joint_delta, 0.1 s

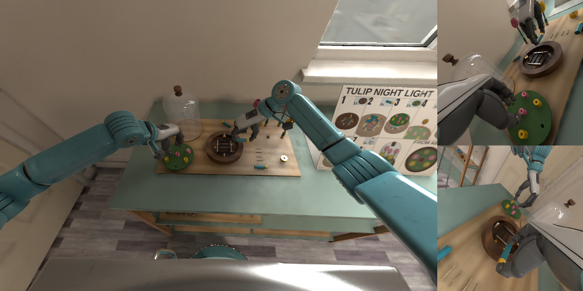R joints 57 18 -42 71 74 -82 -58, 534 -84 66, -1 0 -100, -1 100 0, 28, tips 15 17 124, 15 76 125, 6 44 65. L joints 47 48 -55 118 39 -68 35, 479 169 74, 0 0 -100, -91 42 0, 28, tips 15 -25 124, 23 -68 125, 6 -68 125. Torso joints 302. Base. Camera 144 2 548, 59 1 -80, 2 -100 0

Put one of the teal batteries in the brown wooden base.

R521433477452467529521486t501515498i502485498m500500499 L500500500500500500500501t500500500i500500500m500500500 B500500500
